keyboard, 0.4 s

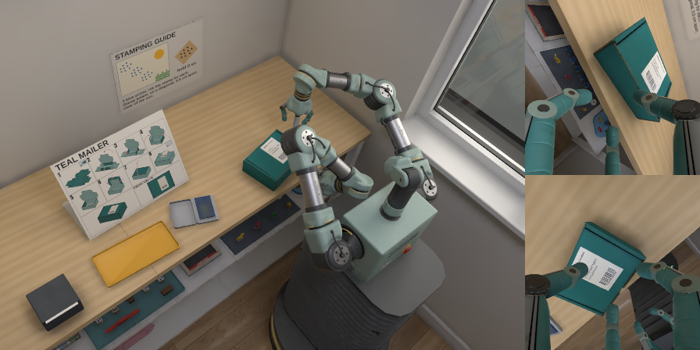R 267 1322 1255, -2 100 1, 80 3 -60, 69, tips 0 -43 147, 37 21 147, -37 21 147. L 329 1419 1059, -59 64 49, -49 -77 41, 59, tips 0 37 147, 32 -19 147, -32 -19 147. Base. Camera 2360, 9 79 60, 99 -11 0

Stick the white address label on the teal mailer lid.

R> d10 r14 w17
